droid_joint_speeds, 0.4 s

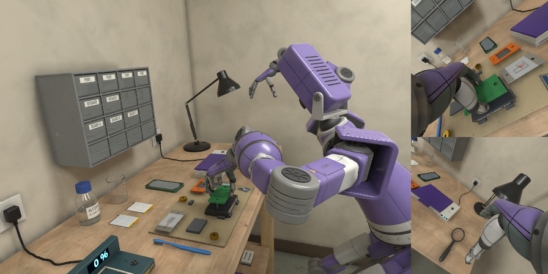R joints 64 126 -1 98 125 -78 6, 377 -423 313, 0 0 -100, 100 0 0, 96, tips 15 -12 123, 21 106 124, 4 106 125, -13 107 122. L joints 133 64 -86 134 68 -81 67, 468 175 68, 0 0 -100, -100 9 0, 51, tips 16 -15 125, 24 -81 126, 6 -81 125, -10 -43 56. Torso joints 314. Base. Camera 248 986 497, 30 -92 -26, -96 -29 -8

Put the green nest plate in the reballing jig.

[0.00, 0.00, 0.00, 0.00, 0.00, 0.00, 0.00, 0.00, 0.000, 0.000, 0.000, 0.000, 0.000, 0.000, 0.000, 0.000, 0.000, 0.000, 0.000, 0.000, 0.02, -0.17, -0.04, -0.11, 0.07, -0.17, -0.07, 0.62, 0.000, 0.000, 0.000, 0.000, 0.000, 0.000, 0.000, 0.000, 0.000, 0.000, 0.000, 0.000, 0.000, 0.000, 0.000, 0.000]
